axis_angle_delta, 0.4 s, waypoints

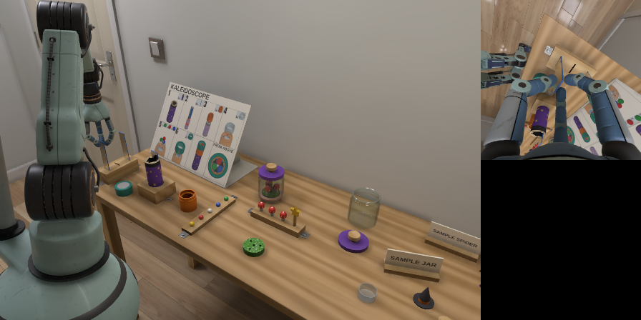R 310 417 154, 0 -1 -100, 100 -1 0, 15, tips 0 -16 146, 13 8 147, -14 8 146. Base. Camera -307 -690 745, 68 54 -50, 61 -79 -2

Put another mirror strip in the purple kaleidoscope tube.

position: 0.0 -0.1 0.0; rotation: -0.68 0.07 0.73 0.2; gripper: 0.2; thumb: 0.0 0.6 0.0; index: -0.7 -0.4 0.0; middle: 0.5 -0.3 0.0
base: -0.1 0.0 0.0
